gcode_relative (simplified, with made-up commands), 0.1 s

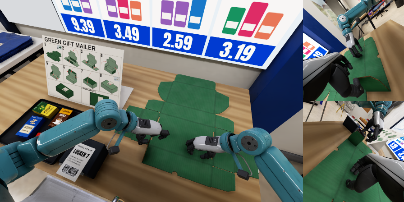R 405 -77 16, 1 1 -100, 11 99 1, 27, tips 16 29 123, 21 72 124, 4 72 125. L 374 100 77, 6 -10 -99, -49 86 -12, 21, tips 19 -23 104, 17 -75 108, 6 -44 74. Base. Head 19 50. Camera 144 26 596, 61 21 -77, 33 -94 0

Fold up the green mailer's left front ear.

T1 G91 G1 X0.0 Y0.0 Z0.0 A0.0 B0.0 C0.0 S35.6
T1 M100 (thumb) 0.0 -1.6 -0.3
T2 G91 G1 X-0.3 Y-11.4 Z-9.7 A0.0 B0.0 C0.0 S25.1
T2 M100 (thumb) -1.2 1.2 0.7
